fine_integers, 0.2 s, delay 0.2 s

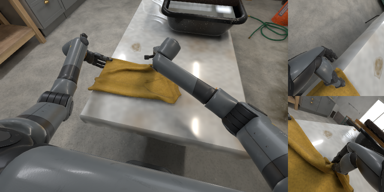R 680 63 762, 10 4 -99, 95 29 11, 0, tips 15 37 124, 24 51 125, 6 52 126, -13 48 121. L 693 364 703, 26 -87 -41, -43 -48 76, 73, tips 17 -2 124, 28 -91 124, 6 -91 125, -17 -91 121. Base. Head 12 57. Camera 117 14 1278, 53 11 -84, 21 -98 0
67960,6309,76168,18294,24824,1414,0,1466,3692,12371,2378,5070,12502,560,5206,12590,-1261,4757,12119,69264,36360,70257,20168,-2998,5517,7310,1684,-176,12387,2765,-9140,12449,560,-9132,12469,-1652,-9085,12141,0,0,0,2109,9948

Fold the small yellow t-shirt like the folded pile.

67934,6678,76072,18297,24828,1391,0,2260,7607,10273,2189,2694,11239,560,3750,11800,-1221,4828,12129,69301,37326,69805,20224,-3005,5506,5838,1488,-1115,12436,2745,-9166,12443,560,-9169,12468,-1642,-9019,12140,-1,1,5,2106,9944
